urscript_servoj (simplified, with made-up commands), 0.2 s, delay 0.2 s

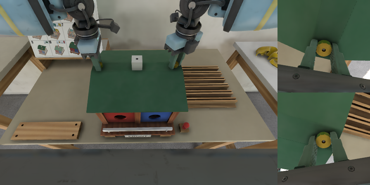R joints 136 29 -110 93 -72 80 28, 531 -144 1003, 1 1 -100, 50 -86 0, 26. L joints 131 32 -103 93 -77 85 -27, 528 157 1001, 0 1 -100, -100 -7 0, 26. Torso joints 422. Base. Head 0 56. Camera 177 0 1318, 57 0 -82, 0 -100 0
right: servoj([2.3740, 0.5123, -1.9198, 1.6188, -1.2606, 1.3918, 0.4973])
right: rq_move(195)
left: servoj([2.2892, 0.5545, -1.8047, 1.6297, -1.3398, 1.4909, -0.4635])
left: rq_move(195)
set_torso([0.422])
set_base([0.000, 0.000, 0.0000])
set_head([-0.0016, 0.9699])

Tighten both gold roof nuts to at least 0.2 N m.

right: servoj([2.4483, 0.4857, -2.0130, 1.6218, -1.1997, 1.3369, 1.4260])
right: rq_move(255)
left: servoj([2.2589, 0.5610, -1.7449, 1.6333, -1.3634, 1.5268, -1.3625])
left: rq_move(255)
set_torso([0.419])
